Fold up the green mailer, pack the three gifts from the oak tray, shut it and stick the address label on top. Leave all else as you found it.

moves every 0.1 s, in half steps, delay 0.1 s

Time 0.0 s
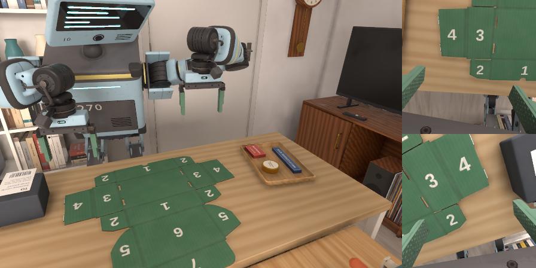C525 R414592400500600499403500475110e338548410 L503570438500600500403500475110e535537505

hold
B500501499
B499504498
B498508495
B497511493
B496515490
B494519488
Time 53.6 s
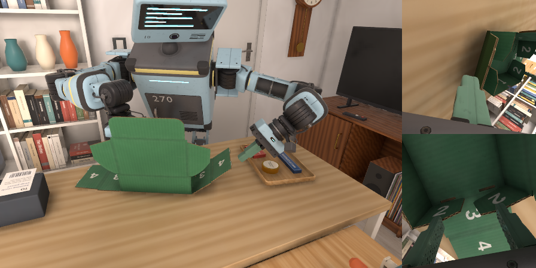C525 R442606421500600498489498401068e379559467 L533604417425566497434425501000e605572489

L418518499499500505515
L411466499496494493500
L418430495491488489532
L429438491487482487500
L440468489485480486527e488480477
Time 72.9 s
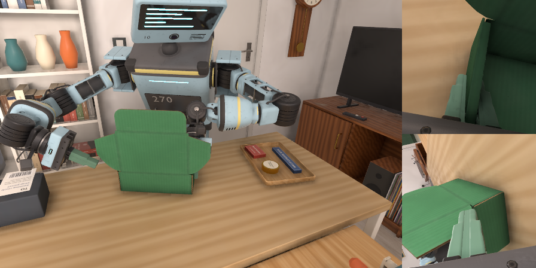C525 R431597399587549503451587502000e369576473 L497619415498578438400500503009e575574458

R520504542494510501500
R513502553491516501500
R522498552489520502500
R537496543488522500500
R553496534487524501500e464494530
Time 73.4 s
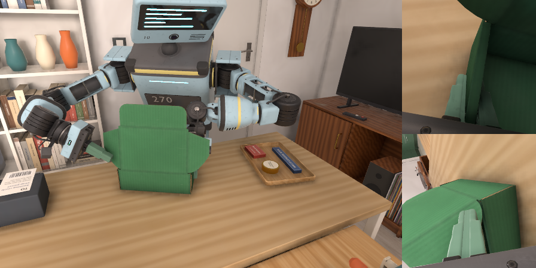C525 R438597409586550489450586502000e355580483 L497618415496578437400500506009e575574458

R560496518487526501500e480484514
R557494501486526499500
R552496490486522499500
R549498485490516499500
R527496482493510500500
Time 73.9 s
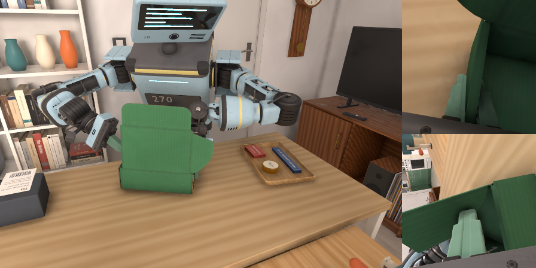C525 R450595412580547462450587502000e351577486 L497619415497578438400498503009e576574458

R511500491
hold
hold
hold
R496502500503498501500 L498518497493502500511
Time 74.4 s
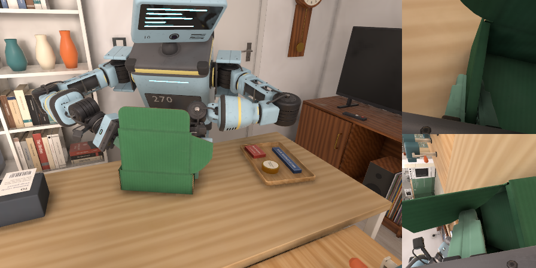C525 R454595411578545457451587502000e352576485 L498619415498578438400499502009e575574458

R466506518510486501500e487520517
R432508538516472500500e471532538 L500516496493500500517
R406506549515470498500e458518550 L501502495495500499500
R400502547511478503532 L502484496
R429500537502494522500 L501462506
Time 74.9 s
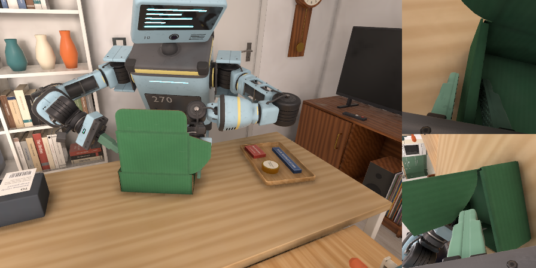C525 R438596419584549476450587502000e346580492 L497618414498578437400500503028e575574458

R465502523491506540500 L501444518e506472499
R481502518486512550500 L503434521e501464497
R481504516485512553500 L508430521500498500540e506462499
R480504514487512552500 L537424523504484500540e517458506
R483504515487514552500 L570424524510468501540e528460516
